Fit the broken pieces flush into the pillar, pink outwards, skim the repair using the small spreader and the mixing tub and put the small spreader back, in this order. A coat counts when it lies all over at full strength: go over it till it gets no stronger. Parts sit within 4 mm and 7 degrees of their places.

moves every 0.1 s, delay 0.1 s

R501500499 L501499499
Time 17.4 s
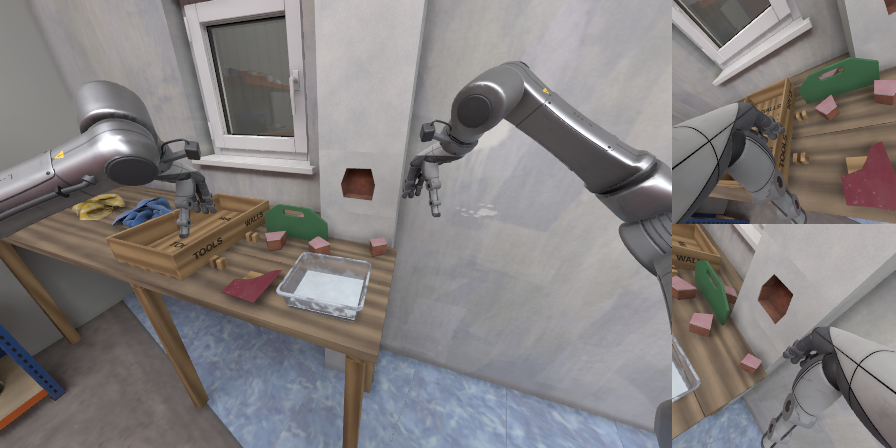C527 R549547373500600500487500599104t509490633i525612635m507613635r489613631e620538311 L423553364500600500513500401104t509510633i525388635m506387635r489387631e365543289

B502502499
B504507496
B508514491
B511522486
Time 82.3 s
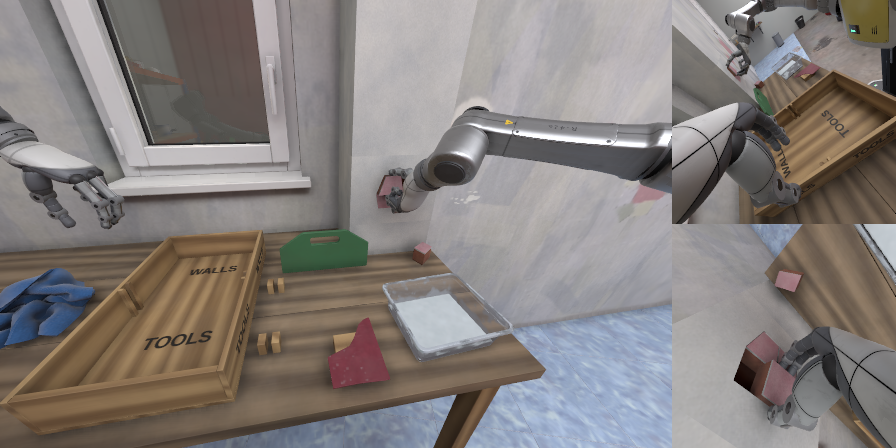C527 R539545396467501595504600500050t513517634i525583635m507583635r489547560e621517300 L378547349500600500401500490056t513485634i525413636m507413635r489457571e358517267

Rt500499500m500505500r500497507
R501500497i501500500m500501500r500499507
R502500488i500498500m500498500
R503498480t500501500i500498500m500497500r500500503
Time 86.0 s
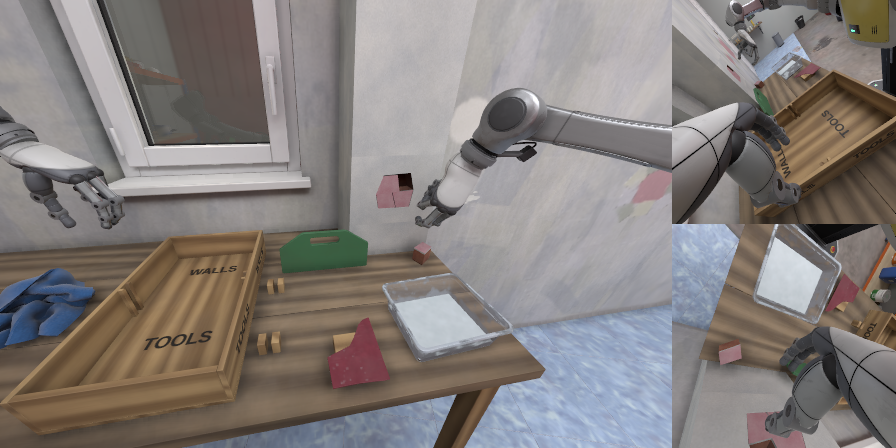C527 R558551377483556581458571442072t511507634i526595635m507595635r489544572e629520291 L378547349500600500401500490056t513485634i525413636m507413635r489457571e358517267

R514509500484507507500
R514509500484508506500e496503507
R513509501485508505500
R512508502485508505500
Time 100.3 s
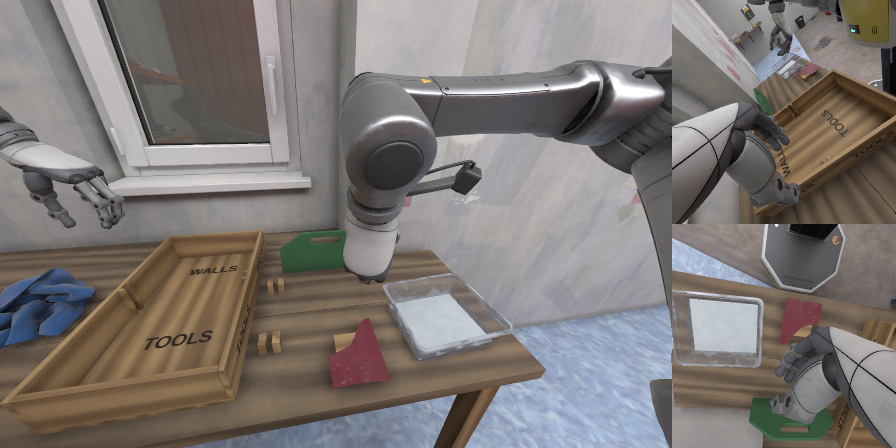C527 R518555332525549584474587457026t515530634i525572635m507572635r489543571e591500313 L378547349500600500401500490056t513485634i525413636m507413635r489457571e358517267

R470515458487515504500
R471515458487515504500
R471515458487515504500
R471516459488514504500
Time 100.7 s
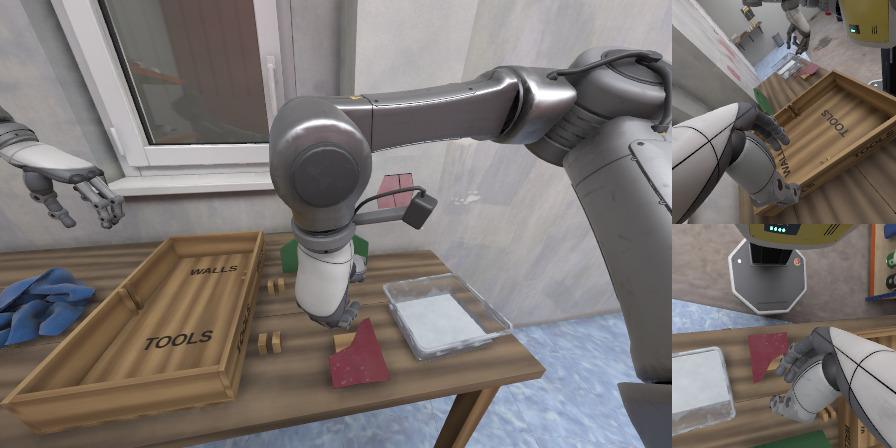C527 R504562313539566564457575450028t515529634i526572635m507573635r489543572e574499320 L378547349500600500401500490056t513485634i525413636m507413635r489457571e359517267

R472518461489514503500
R477527468490512502500e466509508
R483535476493509502500
R492533486496505502500
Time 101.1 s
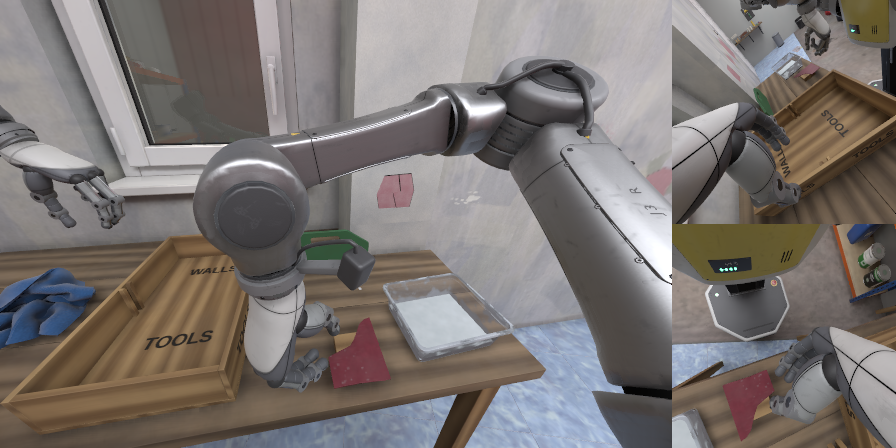C527 R493573298547575546445566449028t515529634i526572635m507573635r489543572e558500323 L378547349500600500401500490056t513485634i525413636m507413635r489457571e359517267

R498525494
R501514498
hold
hold
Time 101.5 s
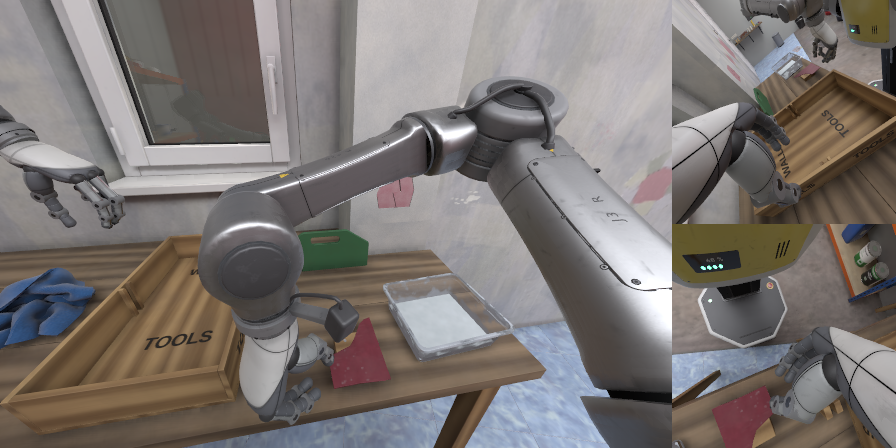C527 R492582295548576543443564449028t515529634i526572635m507573635r489543572e552505326 L379547349500600500401500490056t513485634i525413636m507413635r489457571e359517267

hold
R501509500
R502520501500501500500
R502525502
R502524502
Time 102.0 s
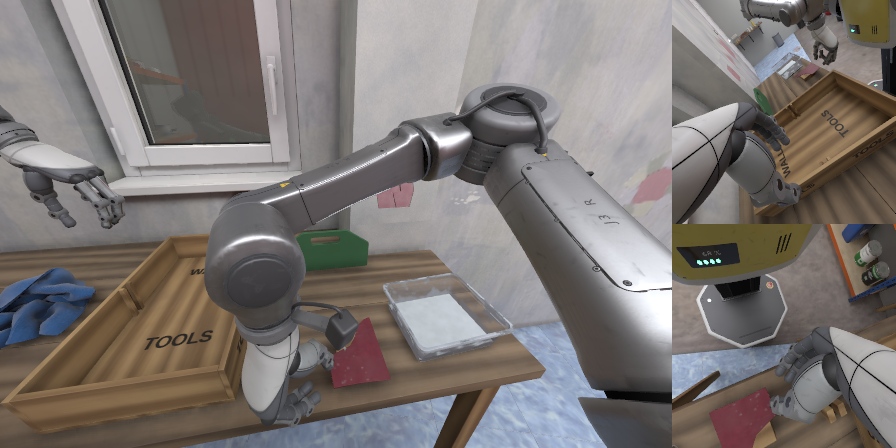C527 R492586296548577543443564449028t515529634i526572635m507573635r489543572e551507327 L378547349500600500401500490056t513485634i525413636m507413635r489457571e359517267

R505520504
R509515506
R512508509
R513502510
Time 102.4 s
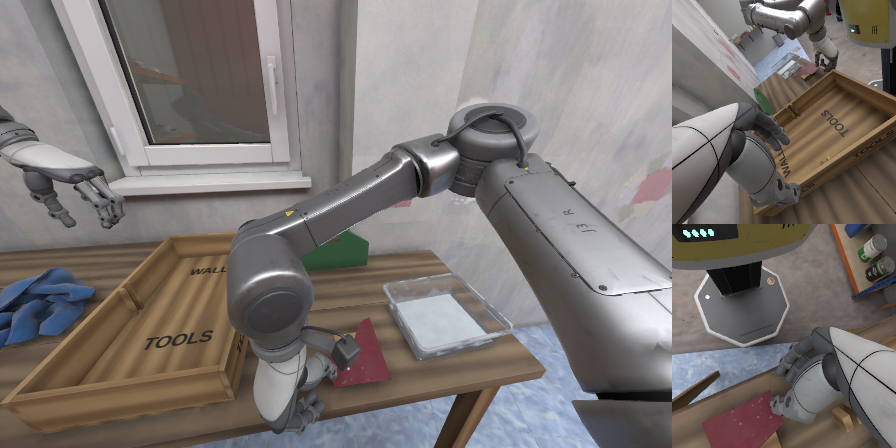C527 R494595298548576543443564449028t515529634i526572635m507573635r489543572e552512330 L379547349500600500401500490056t513485634i525413636m507413635r489457571e359517267

R512499509
R511499508500501500500
R510499508
R510499507
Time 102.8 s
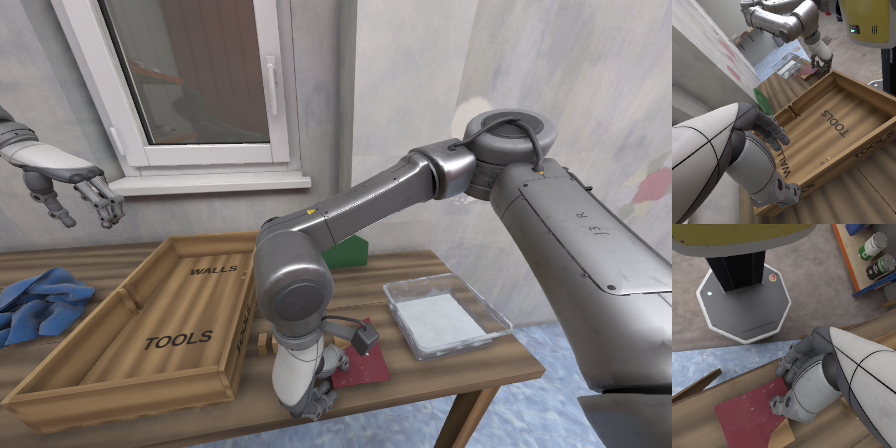C527 R498596302548577543442564449028t515529634i526572635m507573635r489543572e559514330 L378547349500600500401500490056t513485634i525413636m507413635r489457571e358517267

R507500504
hold
hold
R500499499
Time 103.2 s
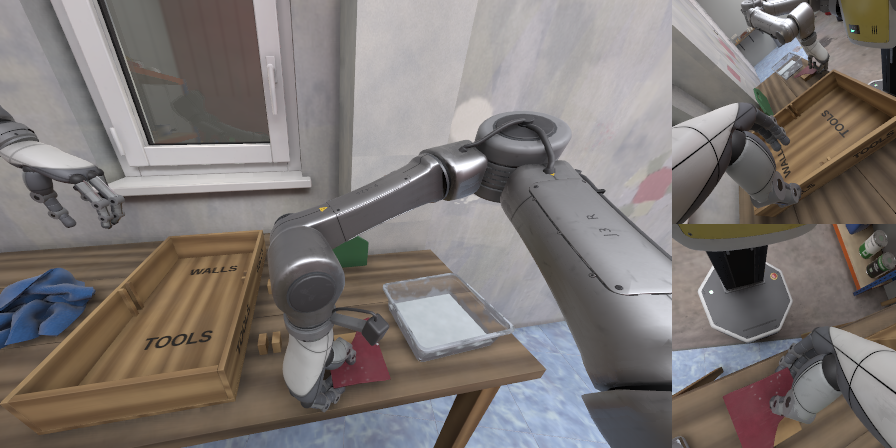C527 R501596304548577542442564450028t515529634i526572635m507573635r489543572e562514330 L378547349500600500401500490056t513485634i525413636m507413635r489457571e358517267

Rt500502500i500499500m500498500
Rt501505500i500496500m500495500
Rm500495500
Rt501504500i500496500m500495500
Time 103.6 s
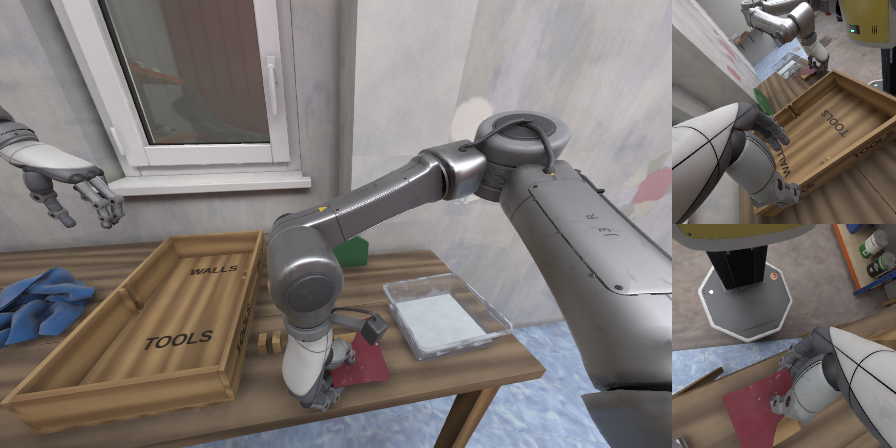C527 R501596304548577542442564450024t515531634i526571635m507571636r489543572e562514330 L378547349500600500401500490056t513485634i525413636m507413635r489457571e359517267

Rt501503500i500496500m500495500
Rt500503500i500496500m500495500
Rt500503500i500495500m500494500
Rt501503500i500495500m500494500
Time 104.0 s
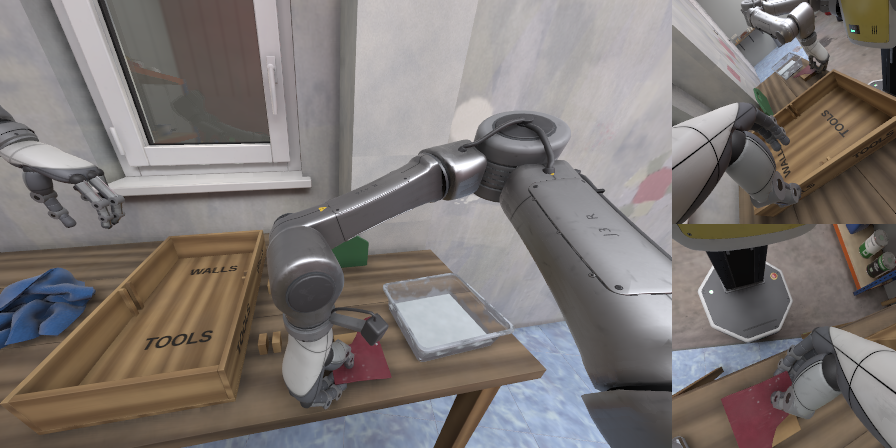C527 R501596304548577542442564450014t516535634i526566635m507564636r489543572e562514330 L378547349500600500401500490056t513485634i525413636m507413635r489457571e359517267

Rt501503500i500495500m500499499
Rt500505499i499497499m500496498
R502499500t500507498m500495497r500500498
R502494500t501509497i499496498m500493498r500500497
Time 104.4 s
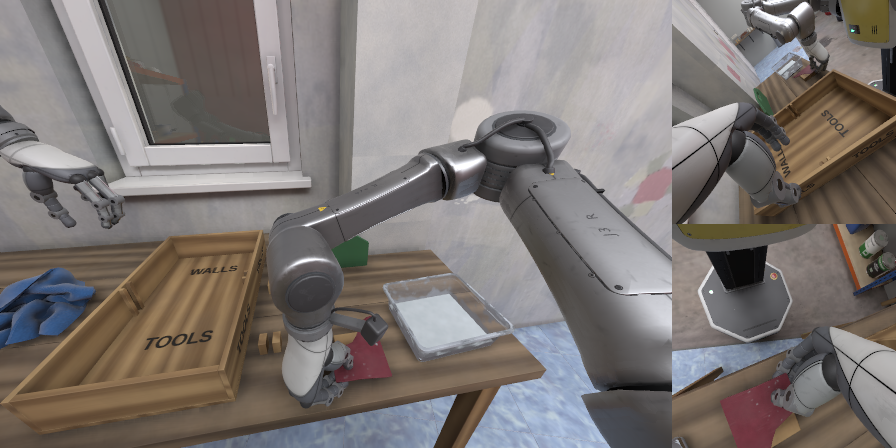C527 R501596304548577542442564450009t516537634i526563636m507562636r489544572e562514330 L378547349500600500401500490056t513485634i525413636m507413635r489457571e359517267

R502488500t501509497i499495498r500500497
R501485499t500507498m499491497r500500497
R501483500t500505499i499495499m499490496r500501498
R501477500t500507498i499495499m499498499r500501498
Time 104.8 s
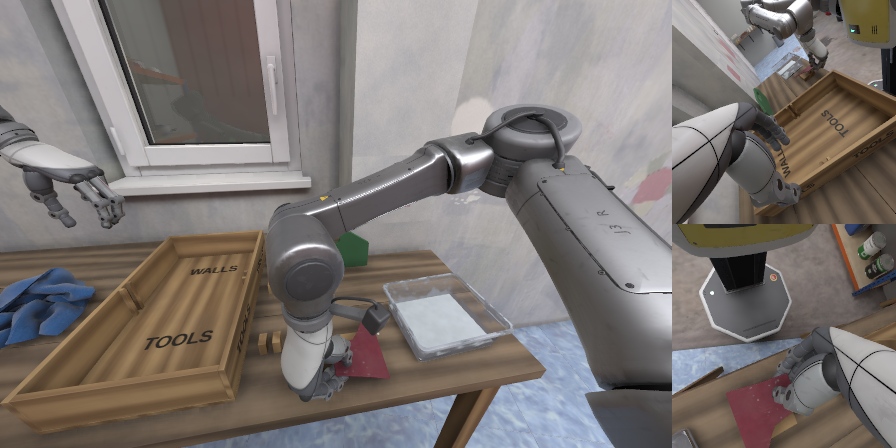C527 R501591304548577542442564450002t517541633i525561634m507557635r489544568e563512329 L379547349500600500401500490056t513485634i525413636m507413635r489457571e359517267

R502471499t500509497i499495498
R503468499499499501500t500511496i499494498m500498499
R506468501498497501500t499511496m500496498r500500499
R514468504495493503500t499511496m500495498
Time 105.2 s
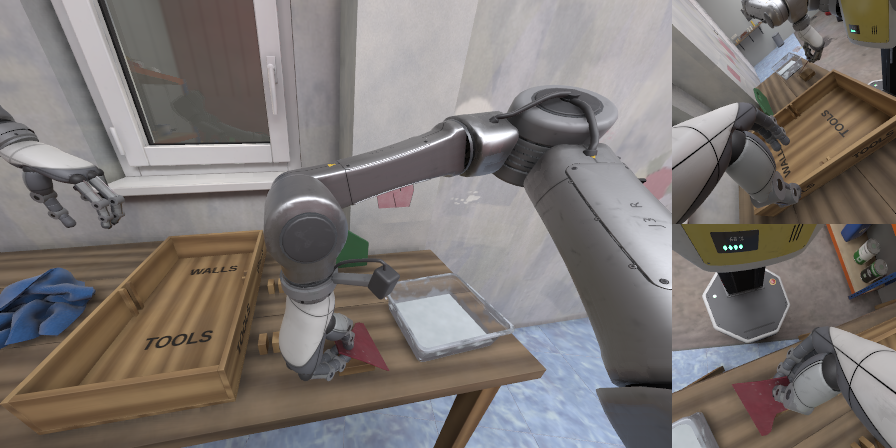C527 R501579304547578542442563448000t517543633i525559634m507558635r489545566e567507326 L378547349500600500401500490056t513485634i525413636m507413635r489457571e359517267

R521468507492489505500t499512496i499495498r500500499
R526469509491487506500t499513495i499494498m499495498r500500499
R527470509491486507500t499514495m499494498
R527470509492485507500t499515494i499493498m499493497
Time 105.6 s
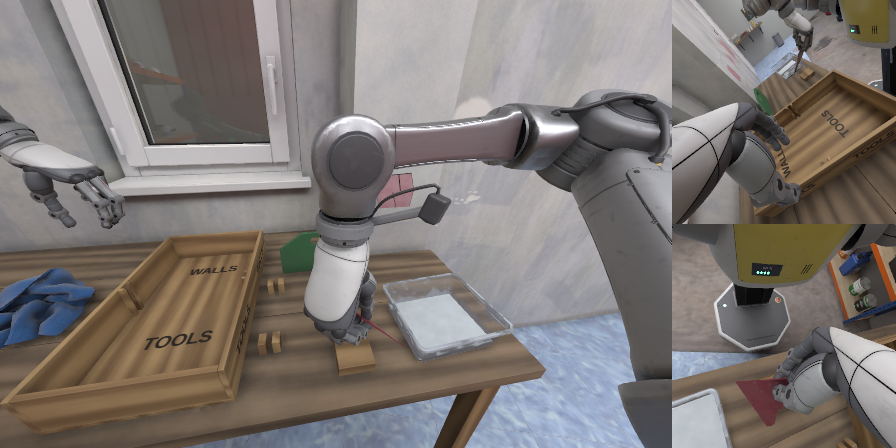C527 R509566307533586540447552433000t517543633i525558634m507557634r489545565e583508322 L378547349500600500401500490056t513485634i525413636m507413635r489457571e358517267

R527471509492484507500t499517493i499492497r500501499
R528472510493484507500t499518493m500492497
R528472510494484507500t499519492i498491496m500492496
R528471509494484507500t499520491m500491495r500500499
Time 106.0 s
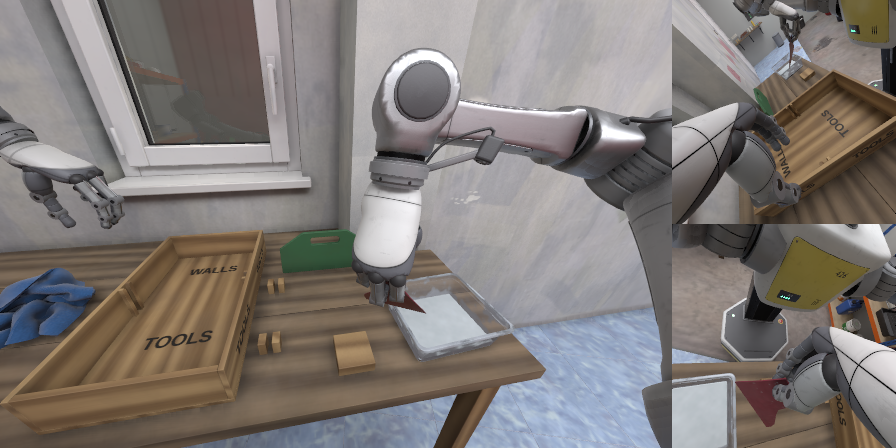C527 R520554311513592536460538417000t517543633i525558634m507556635r489545564e600514316 L378547349500600500401500490056t513485634i525413636m507413635r489457571e358517267

R528472509495484507500t499522491i498490496m499490495
R528476510496484507500t499523490r500500499
R528482511496483508500t499524490i498489496r500500499e519509489
R529491511496483508500t499525489i497488495m498489494
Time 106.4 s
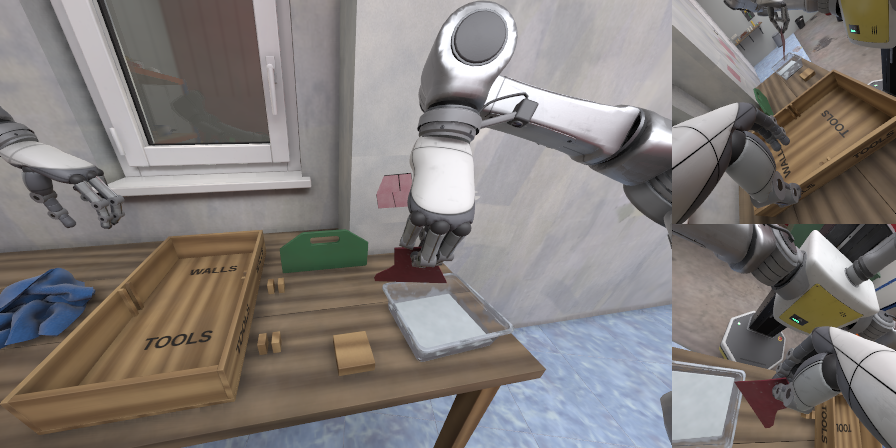C527 R531543315494595530477528407000t518544633i525558634m507556635r489545563e611518311 L378547349500600500401500490056t513485634i525413636m507413635r489457571e358517267

R530500511497484508500t499526488i497487495m498488494r500501499
R531510511498484508500t499527487i497486494m499487493
R532517511499484509500t499528487m500487493r500501499
R532521512499484509500t499529486i497485493m499486493r500500499
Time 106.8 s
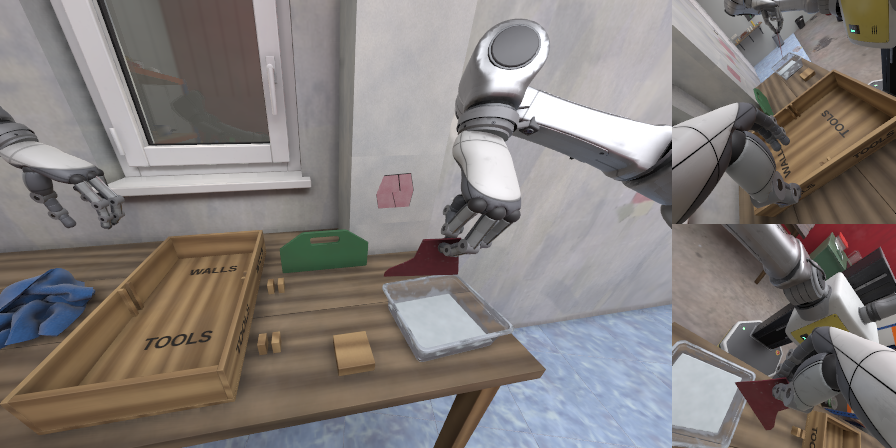C527 R542544319474594522498522403000t518544633i525558635m508556635r489546562e620524304 L378547349500600500401500490056t513485634i525413636m507413635r489457571e358517267

R532523512499484509500t499530485m496487493
R532523511500484510500t499530485r500500499
R532523511501484510500t499530484m498486492
R531522511502485510500t499530485m502486492
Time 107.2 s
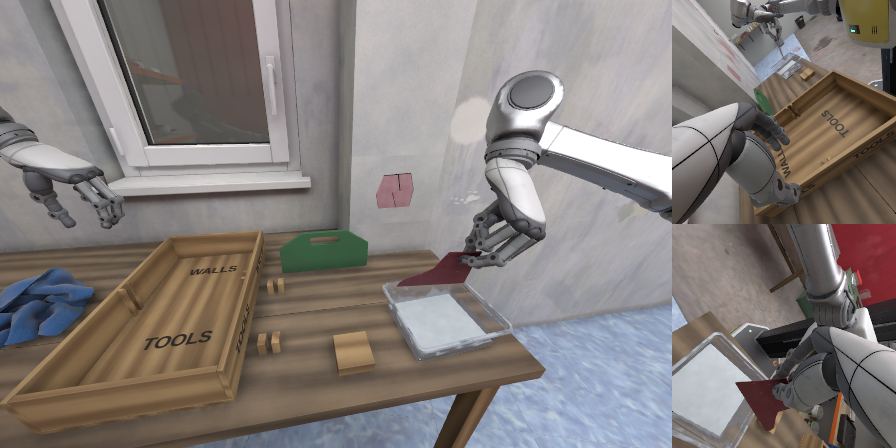C527 R555553324455588513517523404000t518544633i525557635m502555635r489546561e630533296 L378547349500600500401500490056t513485634i525413636m507413635r489457571e358517267

R528521511502486509500t498530485m503486492
R523517509502489507500t498530485
R516512505502493505500t498530485m499487493e506501490
R508506502501497502500t497530485e502499496
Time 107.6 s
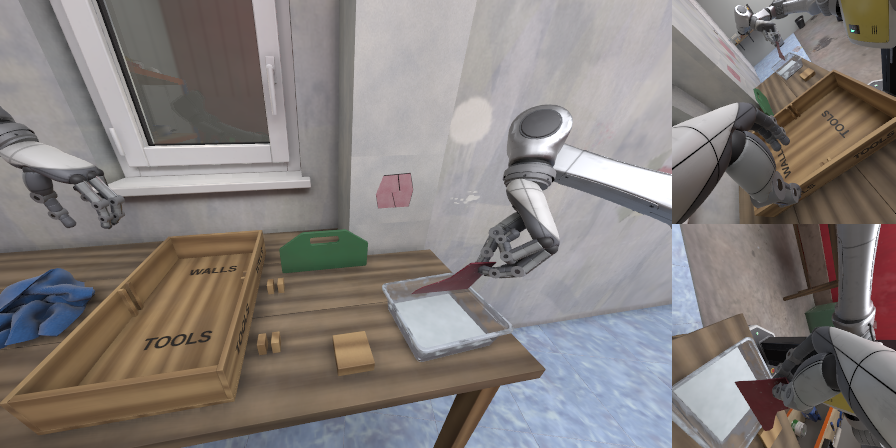C527 R566561328442581506531529410000t518544633i525558635m508556635r489546561e636537288 L378547349500600500401500490056t513485634i525413636m507413635r489457571e358517267

Rt497530485
Rt497530485
Rt497530485
R500499498t497530485
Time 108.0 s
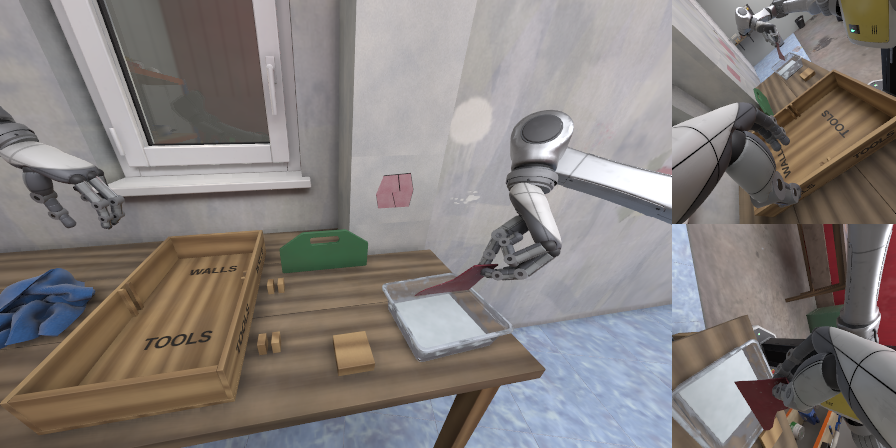C527 R567562328441581505532530410000t518544633i525558635m508556635r489546561e637537287 L378547349500600500401500490056t513485634i525413636m507413635r489457571e358517267

R499498495498499497500t497530485
R498501493495498494500t496530485e493495510
R497514494495499495500t496530485e495497507
R498527496497499498500t496530485
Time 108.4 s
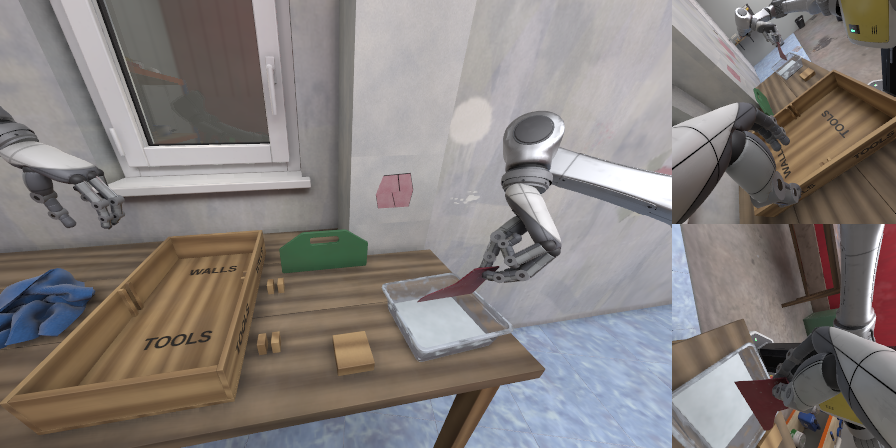C527 R566563326446584501535524409000t518544633i525558635m508556635r489546561e635536288 L378547349500600500401500490056t513485634i525413636m507413635r489457571e358517267

R500535498t496530485
R501535499500500500500t496530485
R500528499t496530485
R500520500t496530485
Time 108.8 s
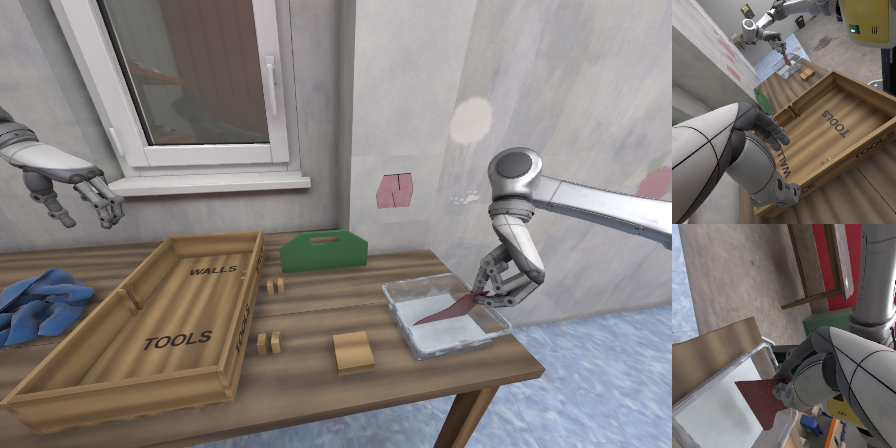C527 R566578326446584499536522409000t518544633i525558635m508556635r489546561e636539288 L378547349500600500401500490056t513485634i525413636m507413635r489457571e358517267

R499511502t495530485
R499504504t495530485
R499500505t495530485
R499499505t495530485
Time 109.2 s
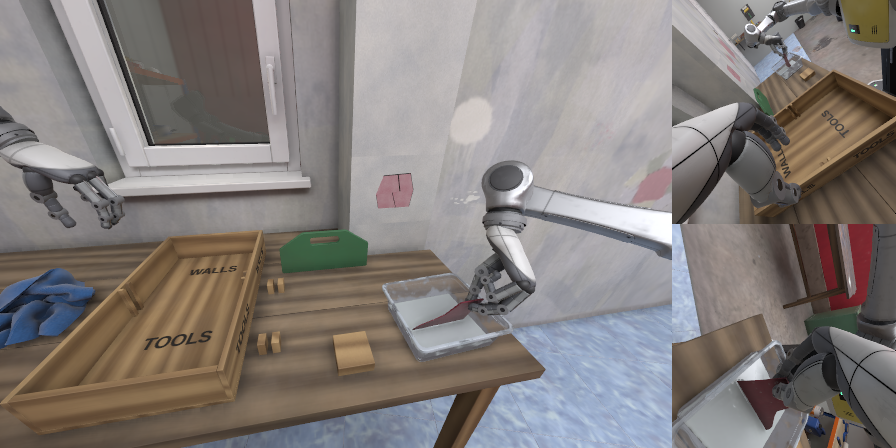C527 R566582327446584499536522409000t518544633i525557635m508556635r489546561e636541289 L378547349500600500401500490056t513485634i525413636m507413635r489457571e358517267

R499499505t495530485
R499499505t495529485
R498499505t494529485
R498499505t494529485
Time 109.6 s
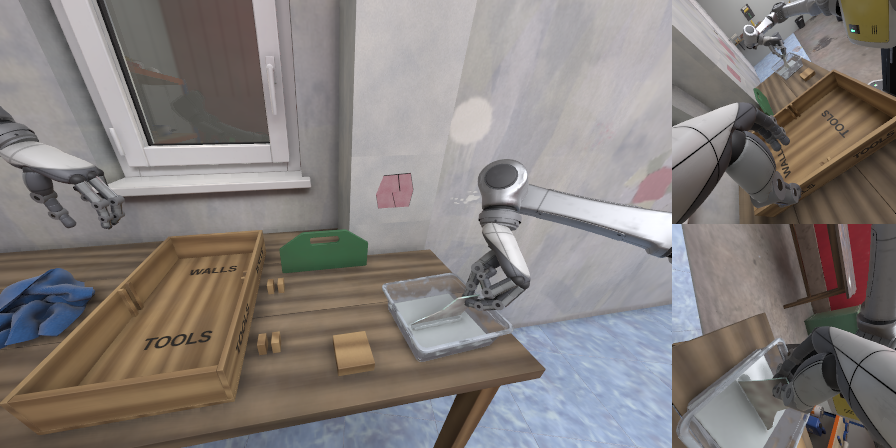C527 R565582330446584499536522409000t518544633i525558635m508556635r489546561e635542291 L378547349500600500401500490056t513485634i525413636m507413635r489457571e358517267

R499499505t494529485
R499499505t494529485
R499500505t494529485
R499500505t494529485
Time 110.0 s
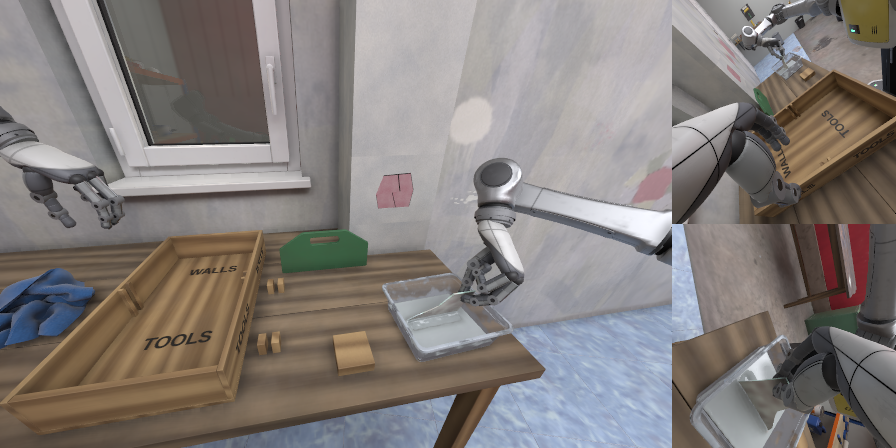C527 R565582333446584499536522409000t518544633i525557635m508556635r489546561e634543293 L378547349500600500401500490056t513485634i525413636m507413635r489457571e358517267

R499499504t493529485
R499496504t493529486i497486494
R499487502t493529486
R499476500t493529486
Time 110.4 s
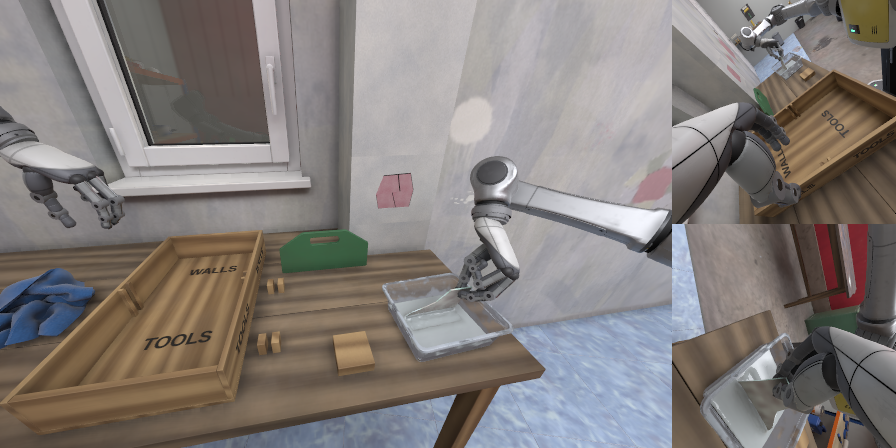C527 R564581335446584499536522409000t518544633i525558635m508556635r489546561e633543295 L378547349500600500401500490056t513485634i525413636m507413635r489457571e358517267

R500465499t493529485e494487505
R500457499501500500500t493529485e494477502
R500453499504501502500t492529485e496472496
R500453499508502504500t492529485e499476492
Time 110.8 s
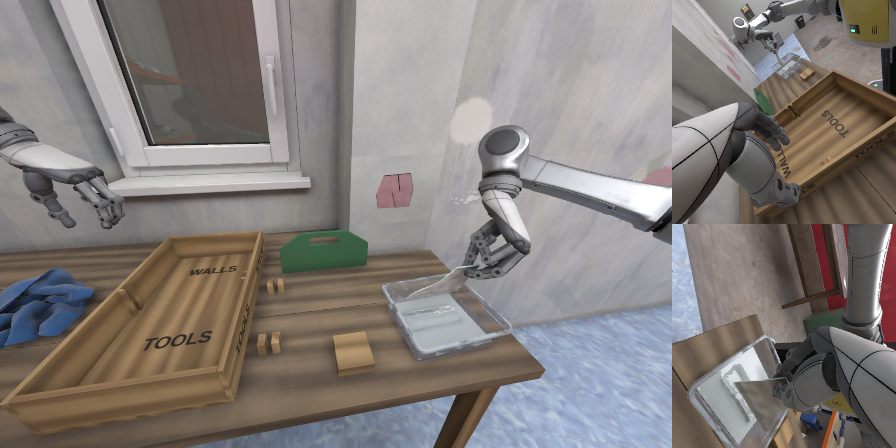C527 R564565335446584500536523409000t518544633i525558635m508556635r489546561e631537295 L378547349500600500401500490056t513485634i525413636m507413635r489457571e358517267

R501457500512504505500t492529486e503483488
R500463502515505507500t492529486e505486485
R498474509516505507500t492529486
R497486517517505507500t492529485
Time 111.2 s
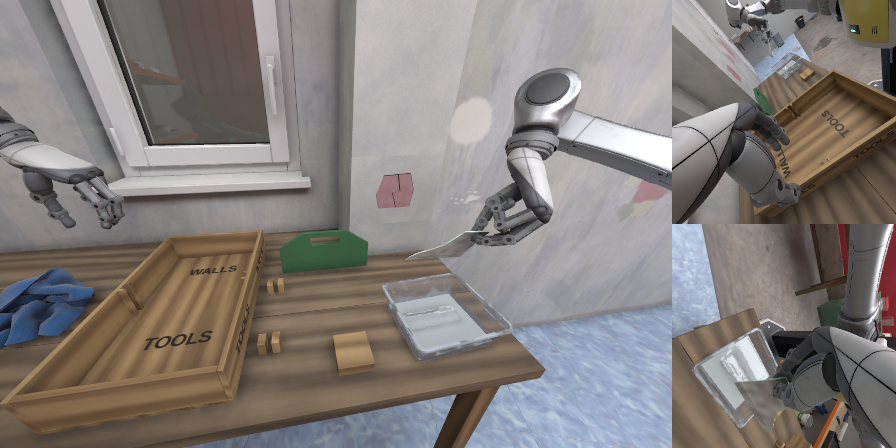C527 R564548337440578519528542414000t518544633i525558635m508556635r489546561e633528290 L378547349500600500401500490056t513485634i525413636m507413635r489457571e358517267

R496499526517506507500t491529485
R495507532517506507500t491529486
R495512535518506507500t491529486
R494514536518506506500t491529486
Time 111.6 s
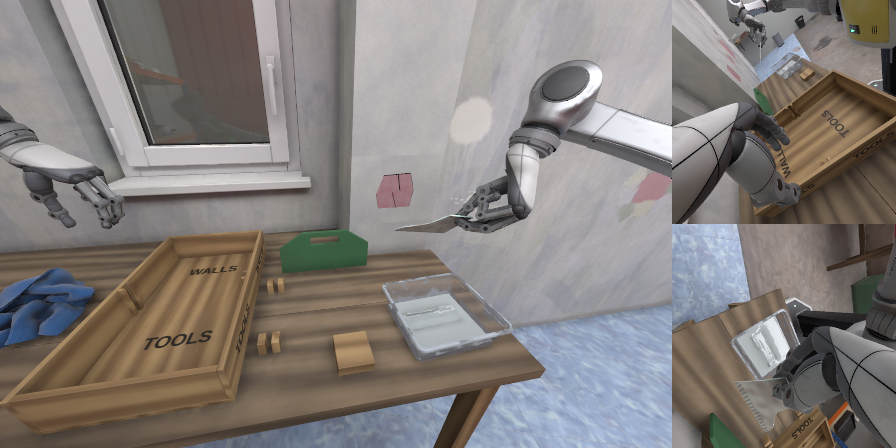C527 R562548350436565542516564425000t518544633i525558635m508556635r489546561e634528286 L378547349500600500401500490056t513485634i525413636m507413635r489457571e358517267

R494514536518506506500t491529486
R494515537518507506500t491529486
R494515536517507505500t491529486
R494514533516507504500t491529486
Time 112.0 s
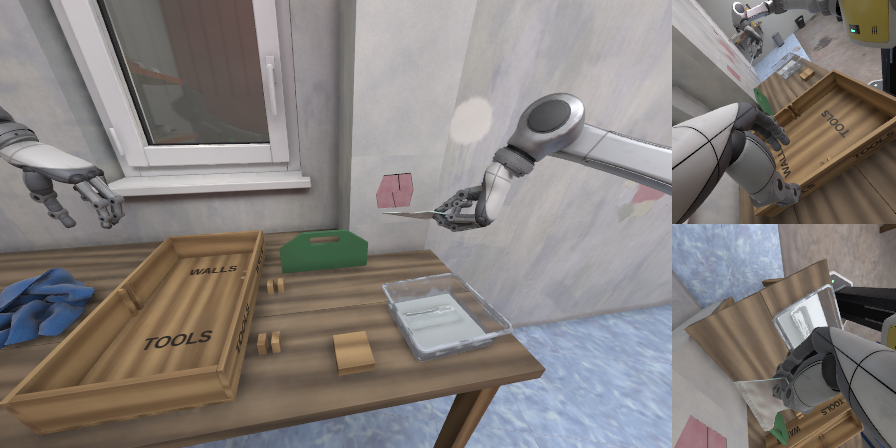C527 R560552365436549560506580441000t518544633i525558635m508556635r489546561e636531285 L378547349500600500401500490056t513485634i525413636m507413635r489457571e358517267

R495511526513505504500t491529486
R497508518510504503500t491529486
R498505509t491529486
Rt491529486
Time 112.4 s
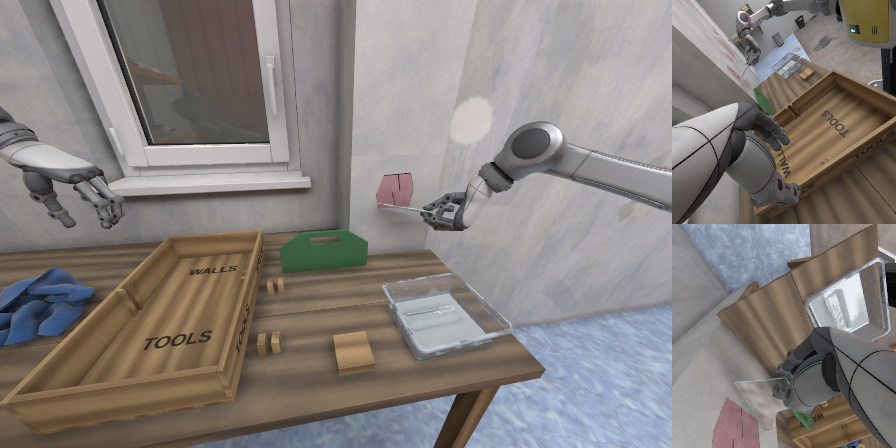C527 R558557378440532573497591458000t518544633i525558635m508556635r489546561e636534286 L378547349500600500401500490056t513485634i525413636m507413635r489457571e358517267

Rt491529486
Rt491529486
R500499500t491529486
R499496507t491529486
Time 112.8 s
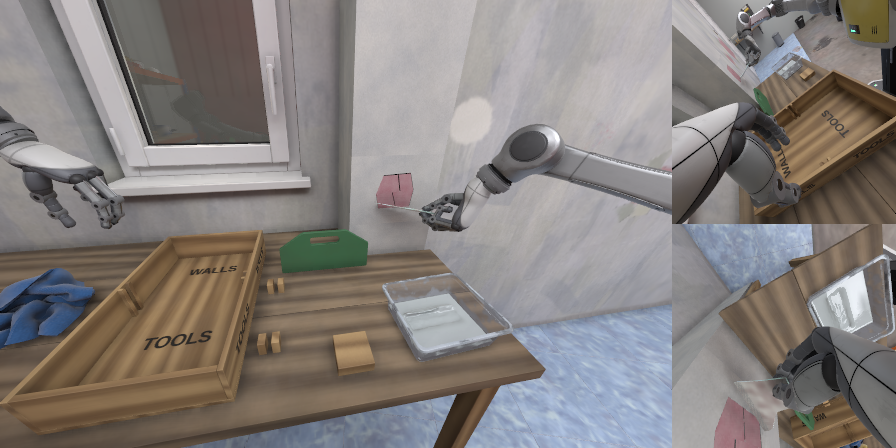C527 R558557378440532573497591458000t518544633i525558635m508556635r489546561e636535286 L378547349500600500401500490056t513485634i525413636m507413635r489457571e358517267

R498493515t491529486e491500516
R497490519t491529486e489499518
R497487517t491529486i497487494
R498479510t491529485
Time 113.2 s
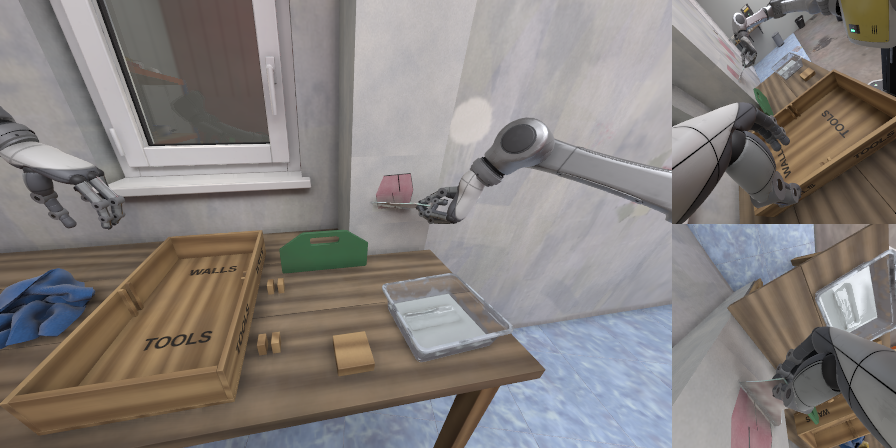C527 R557554385439532573497591458000t517543633i525557635m507555635r489546561e634534291 L378547349500600500401500490056t513485634i525413636m507413635r489457571e358517267

R499471504t492530485m498489494
R499467501t492531485
R500466499t492531484i498487494
R500466499t492531484m500488493
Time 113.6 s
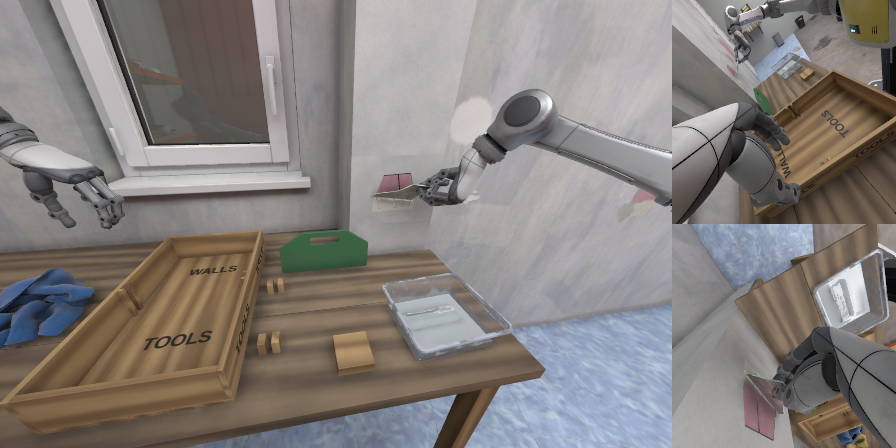C527 R557542387439533573497590457000t517543633i524557635m506555635r489546561e630532295 L378547349500600500401500490056t513485634i525413636m507413635r489457571e358517267

R500466499t492531484
R500466500t492531485m498488494
R500466500t492531484i498489495m496488494
R500467498t492531484
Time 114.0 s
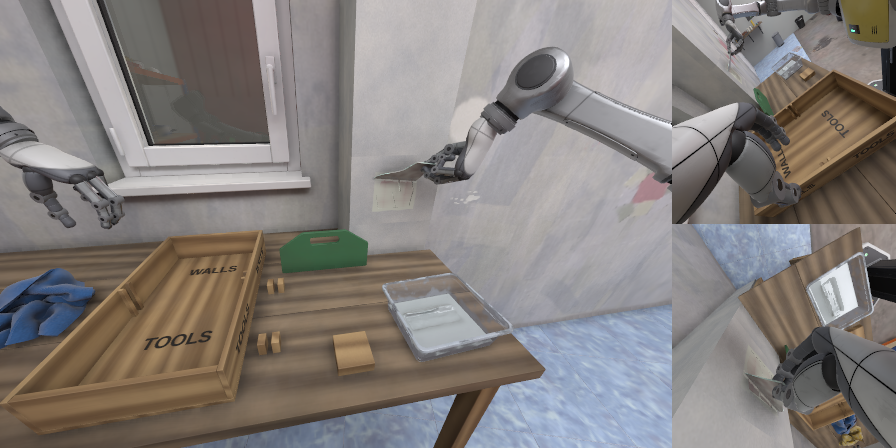C527 R557529387439533573497590457000t517542633i525557634m506555635r489546561e627528298 L378547349500600500401500490056t513485634i525413636m507413635r489457571e358517267

R500470493t492531484i498488495m500488493
R502481483t492531484m499488493
R504496475t492530485m500487493
R504520479t492530485m503485491
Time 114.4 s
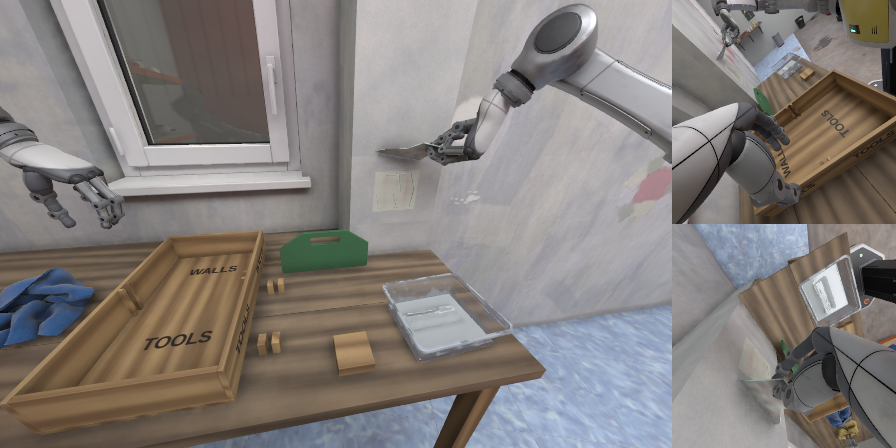C527 R557519382440532573497591458000t518544633i526558635m502555635r489546561e625523298 L378547349500600500401500490056t513485634i525413636m507413635r489457571e358517267

R502539490t491529486e516512484
R501551498t491529486m502486492e514513486
R501554499t491529486m500487493
R500554498t491529486
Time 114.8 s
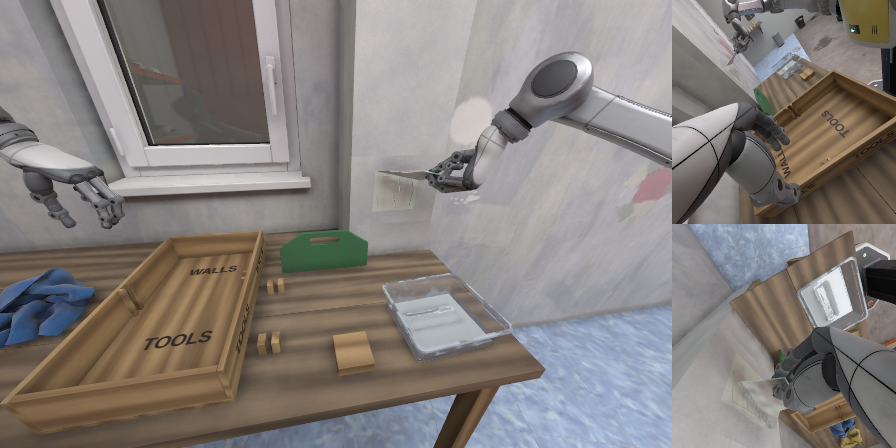C527 R558536379440532573497591458000t518544633i526558635m505555635r489546561e632527290 L378547349500600500401500490056t513485634i525413636m507413635r489457571e358517267

R500550499t491529486m501486492
R500536504t491529485m501485491
R499521511t491529486
R497506516t491529486m499487493
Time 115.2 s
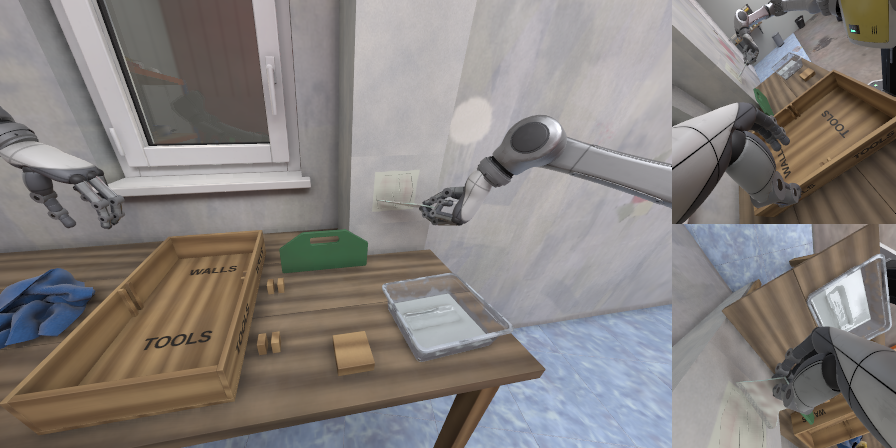C527 R558555380440532573497591458000t518544633i526557635m507556635r489546561e635533287 L378547349500600500401500490056t513485634i525413636m507413635r489457571e358517267

R496494518t491529486m498489495
R498482512t491529486m498488494
R499474506t491529485i496487494m500487492
R499468503t492530485m499488493
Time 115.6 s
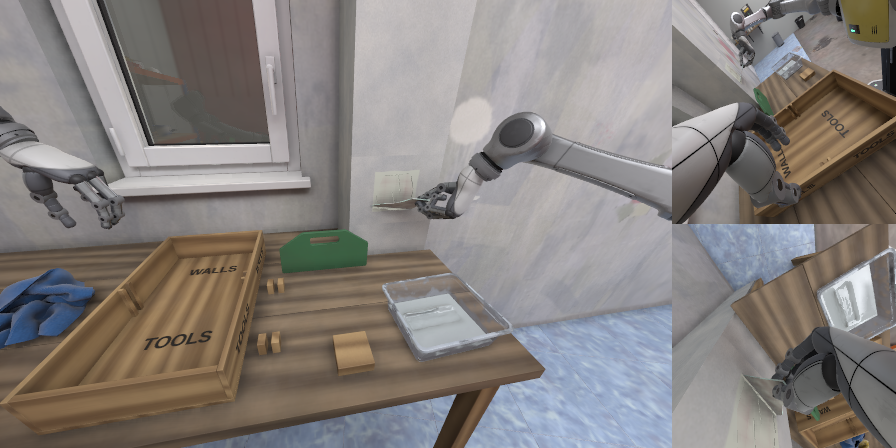C527 R557551386439532573497590458000t517543633i526558635m506555635r489546561e632534293 L378547349500600500401500490056t513485634i525413636m507413635r489457571e358517267

R500466500t492530485
R500466499t492531485m498489494
R500466500t492531485m497490495
R499466500t492531485m497489495
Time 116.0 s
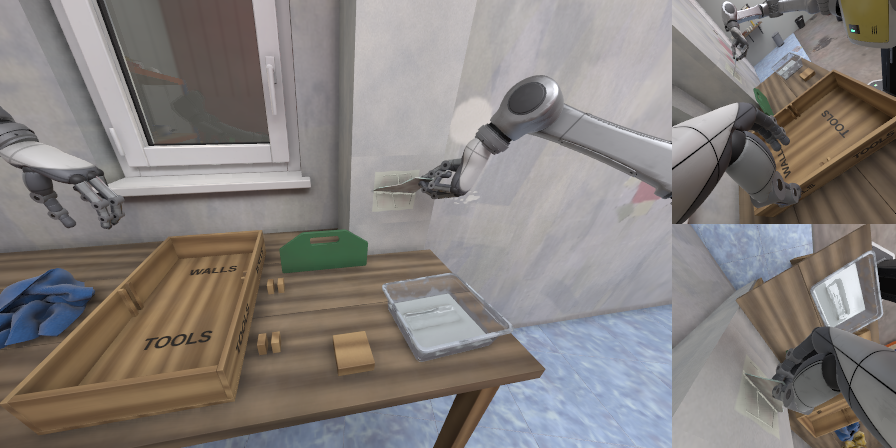C527 R557538387439533573497590457000t517543633i525557634m508556635r489546561e629531296 L378547349500600500401500490056t513485634i525413636m507413635r489457571e358517267

R499466499t492530485m498488494
R500465499t492530485
R501467497t492530485i497486494m499488493
R502475488t492530485m500487493e497488498
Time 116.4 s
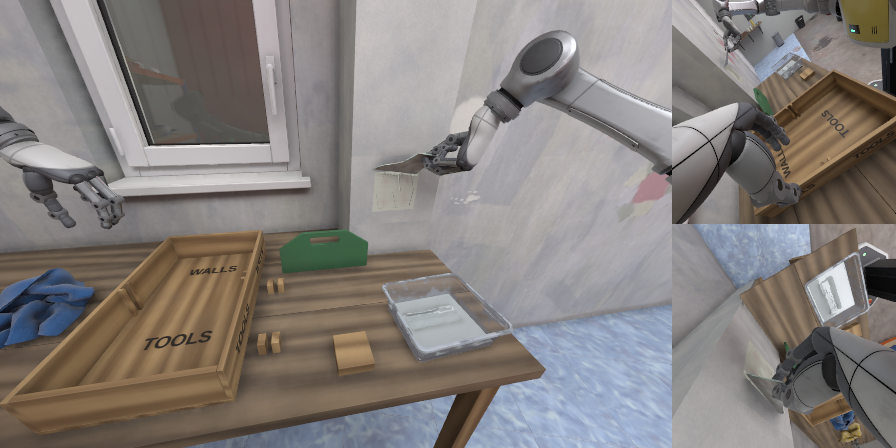C527 R557524387440533573497590457000t517543633i525557634m505555635r489546561e625526299 L378547349500600500401500490056t513485634i525413636m507413635r489457571e358517267

R503486478t492530485
R504507478t492530485i497488495m499488494
R503528484t492530485
R502545493t491529486m499487493
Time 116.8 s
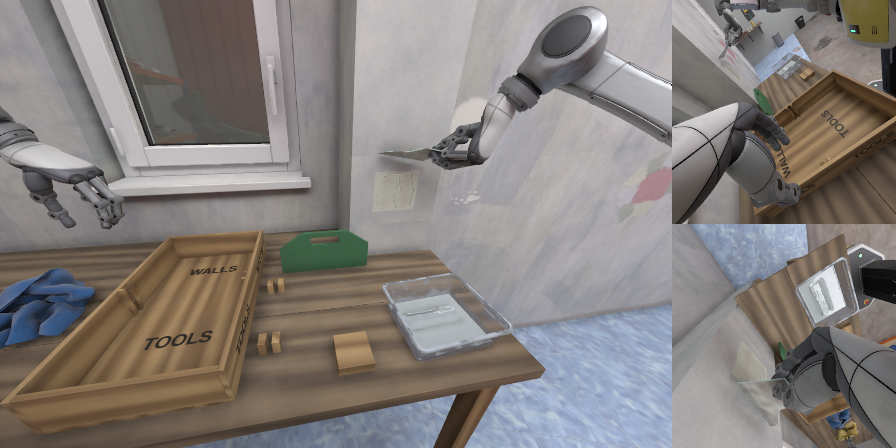C527 R558522379440532573497591458000t518544633i527557635m506556636r489546561e628523295 L378547349500600500401500490056t513485634i525413636m507413635r489457571e358517267

R500552498t491529486m500486492
R500554499t491529486
R500552498t491529486m497489494
R500544501t491529486m498488493
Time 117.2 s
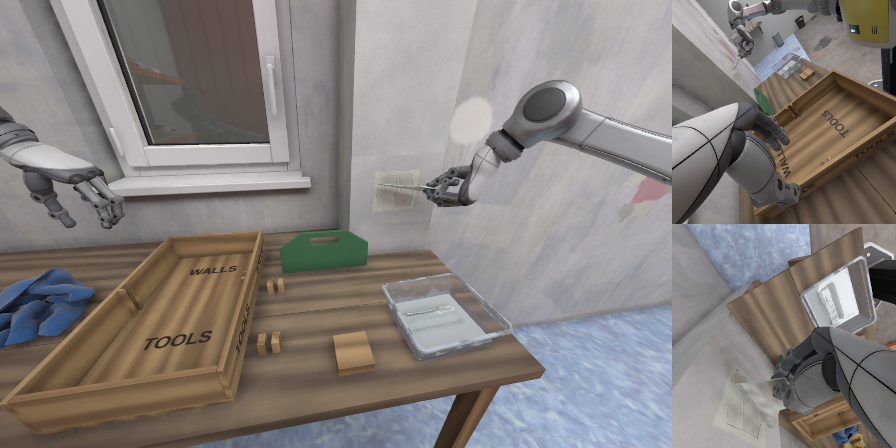C527 R558544379440532573497591458000t518544633i527557635m508556636r489546561e634530288 L378547349500600500401500490056t513485634i525413636m507413635r489457571e358517267

R499532506t491529486
R498515512t491529486m499486492
R497499517t491529486m498488493e491502516
R497487515t491529486e489497516
